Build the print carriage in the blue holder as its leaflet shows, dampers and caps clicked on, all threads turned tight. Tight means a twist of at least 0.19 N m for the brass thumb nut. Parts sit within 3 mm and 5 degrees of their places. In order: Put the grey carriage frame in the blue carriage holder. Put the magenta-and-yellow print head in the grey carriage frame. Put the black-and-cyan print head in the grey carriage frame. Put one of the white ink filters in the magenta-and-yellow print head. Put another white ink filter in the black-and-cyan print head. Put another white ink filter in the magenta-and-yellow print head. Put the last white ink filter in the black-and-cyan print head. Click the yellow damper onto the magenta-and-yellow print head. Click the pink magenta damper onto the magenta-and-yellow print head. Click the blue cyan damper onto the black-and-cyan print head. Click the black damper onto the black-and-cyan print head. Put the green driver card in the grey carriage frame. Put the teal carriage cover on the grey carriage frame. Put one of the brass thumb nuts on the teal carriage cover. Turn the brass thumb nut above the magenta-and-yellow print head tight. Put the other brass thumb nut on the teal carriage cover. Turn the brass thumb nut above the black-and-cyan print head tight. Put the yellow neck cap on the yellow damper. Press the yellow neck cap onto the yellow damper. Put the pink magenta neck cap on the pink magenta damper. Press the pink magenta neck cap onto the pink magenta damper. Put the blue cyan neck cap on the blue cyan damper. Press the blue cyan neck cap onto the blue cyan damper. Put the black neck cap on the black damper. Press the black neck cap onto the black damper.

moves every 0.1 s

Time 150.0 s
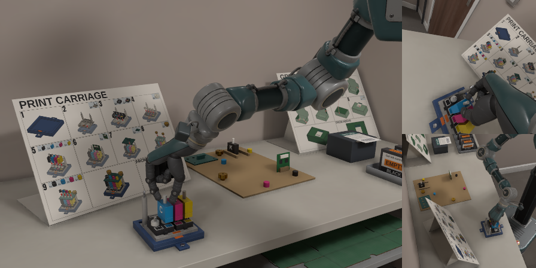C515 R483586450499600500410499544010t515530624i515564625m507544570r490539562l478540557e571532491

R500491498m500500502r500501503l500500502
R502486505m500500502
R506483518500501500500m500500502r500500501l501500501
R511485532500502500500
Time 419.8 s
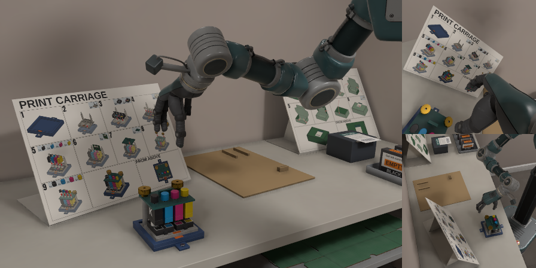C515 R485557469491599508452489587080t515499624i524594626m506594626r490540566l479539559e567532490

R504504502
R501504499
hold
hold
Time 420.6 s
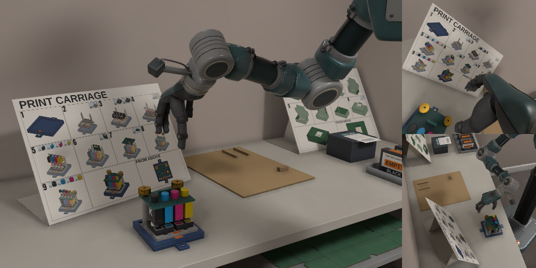C515 R485558469491599508452489587080t515499624i524594626m506594626r490540566l479539559e568532490

hold
hold
hold
hold
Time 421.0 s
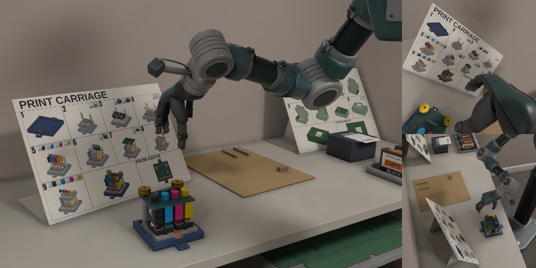C515 R485558469491599508452489587080t515499624i524594626m506594626r490540566l479539559e568532490

done
